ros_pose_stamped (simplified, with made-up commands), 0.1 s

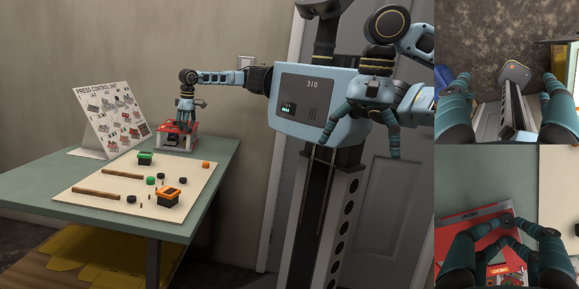R 200 -530 911, 0 0 -100, 82 57 0, 19, tips 18 -17 130, 19 18 130, -19 5 130, -19 -5 130. L 301 300 1092, 0 0 -100, 48 -88 0, 112, tips 19 66 131, 19 -66 131, -19 -66 131, -19 66 131. Base. Camera 894 606 1237, -59 -76 -28, -80 59 9
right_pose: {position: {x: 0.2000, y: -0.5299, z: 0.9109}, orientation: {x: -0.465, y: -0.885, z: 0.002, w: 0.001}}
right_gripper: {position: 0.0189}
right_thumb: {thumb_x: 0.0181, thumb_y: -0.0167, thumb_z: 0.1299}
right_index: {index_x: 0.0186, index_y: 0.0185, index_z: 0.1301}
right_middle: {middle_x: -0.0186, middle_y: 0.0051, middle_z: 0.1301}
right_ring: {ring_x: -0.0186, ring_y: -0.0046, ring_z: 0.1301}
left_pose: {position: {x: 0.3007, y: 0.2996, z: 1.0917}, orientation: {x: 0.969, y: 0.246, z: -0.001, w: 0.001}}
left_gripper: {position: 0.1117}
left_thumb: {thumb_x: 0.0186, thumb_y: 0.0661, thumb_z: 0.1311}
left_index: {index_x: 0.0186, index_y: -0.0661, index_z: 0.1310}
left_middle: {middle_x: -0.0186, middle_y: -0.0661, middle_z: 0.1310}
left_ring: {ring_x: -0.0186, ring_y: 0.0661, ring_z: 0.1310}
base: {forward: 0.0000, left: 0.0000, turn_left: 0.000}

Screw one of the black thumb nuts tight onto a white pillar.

right_pose: {position: {x: 0.1976, y: -0.5310, z: 0.9120}, orientation: {x: -0.533, y: -0.846, z: 0.002, w: 0.001}}
right_gripper: {position: 0.0039}
right_thumb: {thumb_x: 0.0186, thumb_y: 0.0077, thumb_z: 0.1175}
right_index: {index_x: 0.0186, index_y: -0.0185, index_z: 0.1082}
right_middle: {middle_x: -0.0186, middle_y: -0.0284, middle_z: 0.1032}
right_ring: {ring_x: -0.0186, ring_y: 0.0288, ring_z: 0.1031}
left_pose: {position: {x: 0.3007, y: 0.2999, z: 1.0916}, orientation: {x: 0.969, y: 0.246, z: -0.001, w: 0.001}}
